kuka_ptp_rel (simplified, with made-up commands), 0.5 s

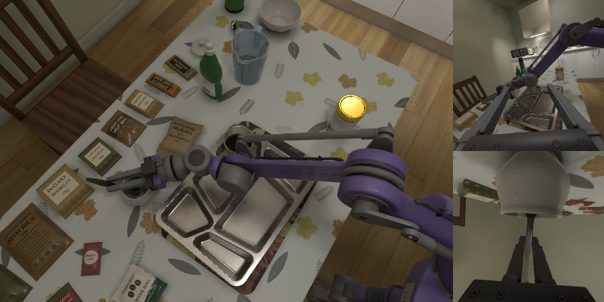R joints 2 66 125 78 33 -82, 829 -83 115, 84 50 -21, -51 86 2, 15. L joints 21 30 135 87 101 77, 471 123 285, 18 -98 -7, -98 -17 -11, 80. Torso joints 311. Camera 468 64 904, 13 -39 -91, -94 -34 1

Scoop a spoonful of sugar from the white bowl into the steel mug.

R: PTP_REL {A1 -0.47, A2 -0.72, A3 -3.02, A4 -14.63, A5 1.43, A6 12.13}
R: GRIP(0.0)
